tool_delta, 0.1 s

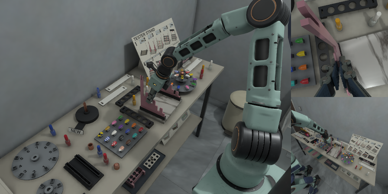R 21 684 783, -28 94 18, 55 0 84, 4. Base. Camera 796, 0 65 76, 100 0 0

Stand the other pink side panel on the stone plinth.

R497499511500500500496
